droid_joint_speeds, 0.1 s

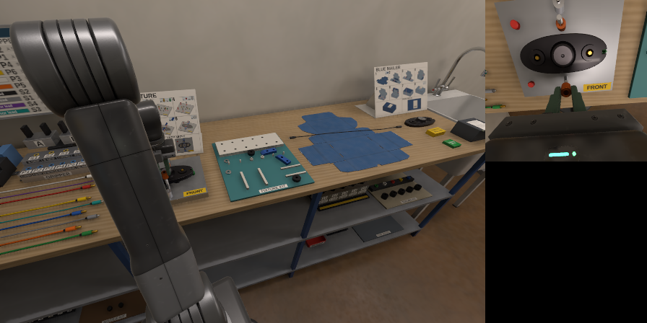R joints -3 30 87 0 63 13, 533 -36 120, 0 0 -100, -17 -98 0, 20. Torso joints 454. Camera -92 -38 627, 69 -35 -63, -45 -89 0

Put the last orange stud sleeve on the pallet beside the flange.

[0.00, 0.04, 0.07, 0.00, -0.11, 0.00, 0.91, 0.000]
